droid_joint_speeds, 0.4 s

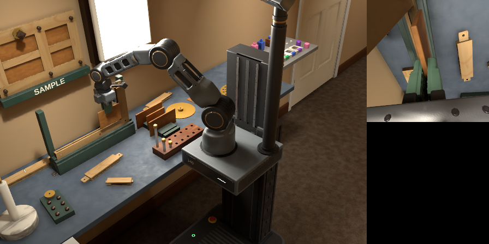R joints 67 37 81 0 62 113, 270 -489 1018, 0 0 -100, 0 100 0, 5. Torso joints 542. Base. Camera 1063 882 1964, -56 -61 -56, -71 70 -5

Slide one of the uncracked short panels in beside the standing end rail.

[0.02, 0.09, -0.12, 0.01, 0.04, -0.02, 1.00, 0.000, 0.000, 0.000, 0.000]
